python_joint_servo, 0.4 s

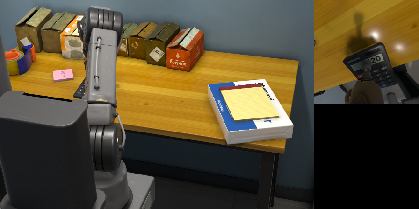R joints -13 48 19 74 -20 57 47, 606 239 89, 8 -1 -100, -19 -98 0, 0. Torso joints 393. Base. Camera -871 -466 1001, 80 26 -54, 30 -95 -3
arm.servo_j([-0.222, 0.835, 0.335, 1.300, -0.351, 0.994, 0.823])
arm.gripper.move(0.000)
torso.move(0.393)
base.move(0.000, 0.000, 0.000)

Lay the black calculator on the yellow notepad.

arm.servo_j([-0.028, 0.758, 0.348, 1.394, -0.325, 0.976, 0.582])
